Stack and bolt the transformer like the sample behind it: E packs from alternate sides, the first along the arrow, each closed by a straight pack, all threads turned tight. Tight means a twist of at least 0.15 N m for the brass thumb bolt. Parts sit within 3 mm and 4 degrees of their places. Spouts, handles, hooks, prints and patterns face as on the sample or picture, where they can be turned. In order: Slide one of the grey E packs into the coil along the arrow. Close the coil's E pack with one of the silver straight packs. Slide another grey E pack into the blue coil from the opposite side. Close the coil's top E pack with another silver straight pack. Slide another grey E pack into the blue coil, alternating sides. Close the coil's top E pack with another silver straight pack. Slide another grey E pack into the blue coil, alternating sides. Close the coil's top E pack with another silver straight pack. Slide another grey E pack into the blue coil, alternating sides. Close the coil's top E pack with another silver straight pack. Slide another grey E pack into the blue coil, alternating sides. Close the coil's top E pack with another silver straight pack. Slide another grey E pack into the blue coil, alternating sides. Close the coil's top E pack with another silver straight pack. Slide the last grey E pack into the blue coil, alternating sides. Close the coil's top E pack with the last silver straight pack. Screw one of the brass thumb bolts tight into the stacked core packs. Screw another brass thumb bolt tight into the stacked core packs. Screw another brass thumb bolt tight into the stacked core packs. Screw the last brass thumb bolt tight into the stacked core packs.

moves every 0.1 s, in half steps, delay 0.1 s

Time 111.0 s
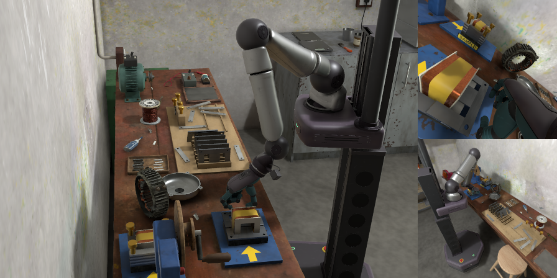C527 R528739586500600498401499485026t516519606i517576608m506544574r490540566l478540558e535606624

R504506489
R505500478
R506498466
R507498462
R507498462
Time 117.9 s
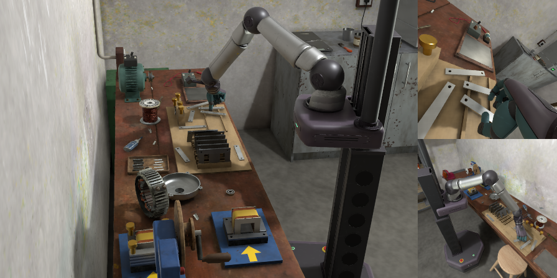C527 R507738782502600504522496597014t517526607i517568607m506543575r490541566l478539559e546619716

hold
hold
R503516497500502500500e488514497
R502532495
R502540495
R503536497
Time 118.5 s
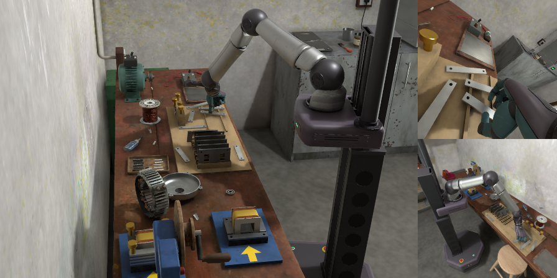C527 R507742781502600504523496597014t517526607i517568607m506543575r490541566l478539559e544621715

R504522498
hold
hold
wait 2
Rt500505500i500495500
hold
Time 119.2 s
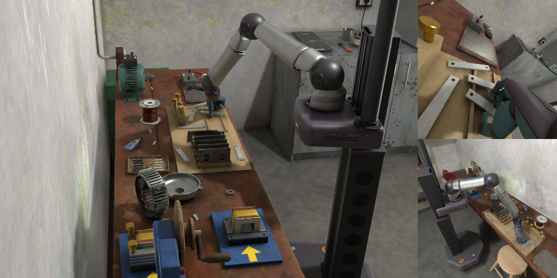C527 R507746781502600504523496597014t517526607i517568607m506543575r490541566l478539559e543624716

Ri500495500
Ri500495500
Rt500499499i500498499m500500499
Rt501503497i501495497m500500497r500500498l501500498
Rt501509495i502492495r500500497
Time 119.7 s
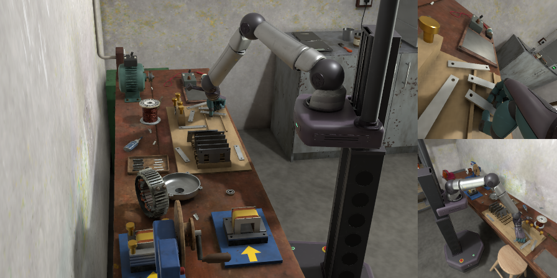C527 R507746781502600504523496597008t517530606i518562608m506543574r490541566l478539559e543624716

Rt501510496i502491496m500500497l501500497
Rt501511496i502489496m500500497r500500497
Rm500500497r500500497l501500498
Ri501489495m500500497r500500497l500500498
Rm500500497r500500497l500500498
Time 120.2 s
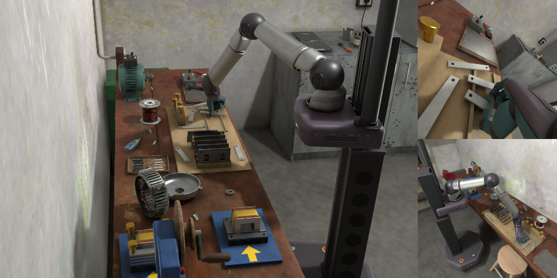C527 R507746781502600504523496597005t518532606i519561608m506544569r490540561l479539555e543624716

Rm500500497l500500498
Rm500500497r500501497l500501498
hold
Rm500501498r500501498l500501498
hold
hold
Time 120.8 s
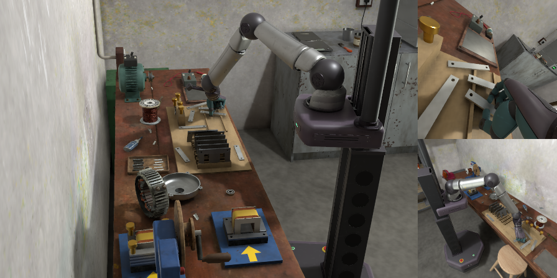C527 R507746781502600504523496597006t518532606i518561608m506544564r490541557l478541551e543624716

R501490497m500501499r499501499l500501499
R501476497
R502450499
R502422499
R503392497500494500500
R500372487500484500500
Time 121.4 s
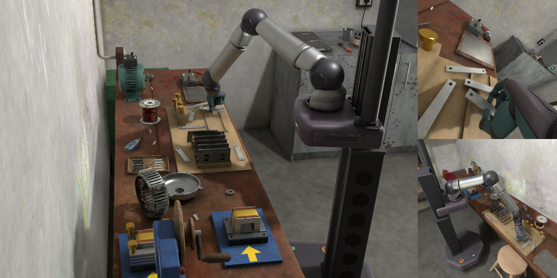C527 R507739781502600504523496597006t518532606i518561608m506545563r490542556l478542551e545619715

R502380453500472500500
R504402412498462501500e537392437
R508442378498454501500
R507472358498450501500
R508492349497448499500
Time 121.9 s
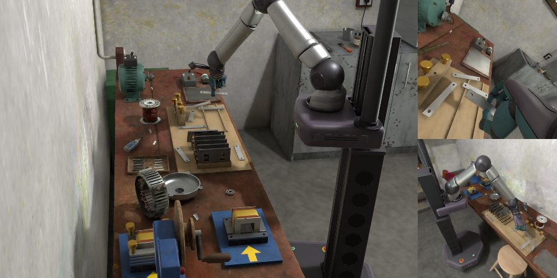C527 R508716768501600504501496600006t518532606i518561608m506545563r490542556l478542551e553596705

R509498346497446499500
R509500346497442499500e520456453
R509500346497438499500e533462476
R509500346497436499500e540470495
R508498349497434499500
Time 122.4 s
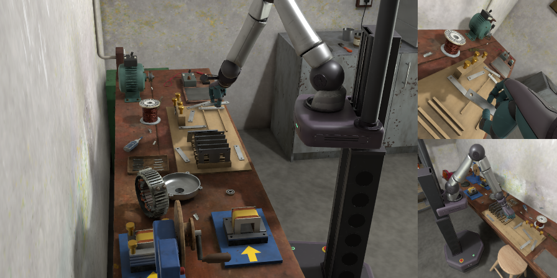C527 R509715734500600503459497591006t518532606i518561608m506545563r490542556l478542551e557584691

R505498348497432499500
R505498348497430499500
R505498348497428499500
R508498349497428499500e511496506
R506498350497428499500
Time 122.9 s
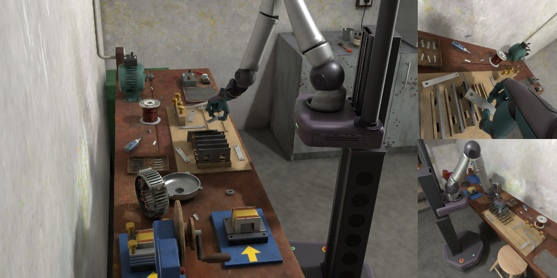C527 R511715700500600501419499558006t518532606i518561608m506545563r490542556l478542551e563580691

R506498350497426499500
R505500348497426499500
R505500348499426498500
R505498348499426498500
R505498348499424498500i503488493r500501500e468512479
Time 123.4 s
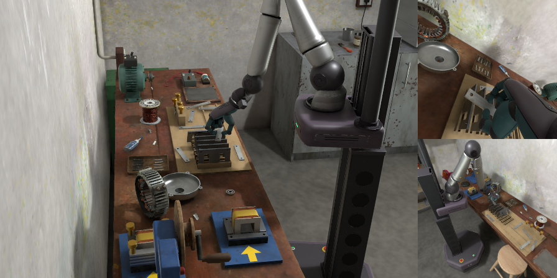C527 R513715666501600501400501506006t518532606i518561608m506545563r490542556l478542551e561580688

R505498348499426498500
R506498350499426498500
R505498348499428498500
R505498348499430498500
R507498347499430498500
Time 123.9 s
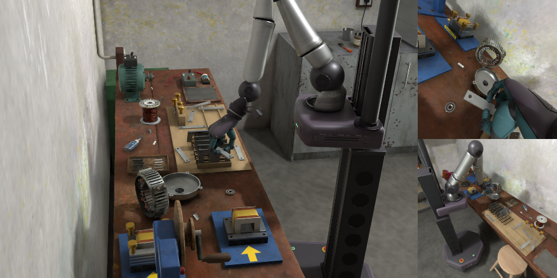C527 R514715632503600502413503450006t518532606i521560607m506545563r490543556l478542551e552582680

R507498347500432500500
R507498347500434500500
R508498349500436500500
R508496349499440498500
R508496349500442500500
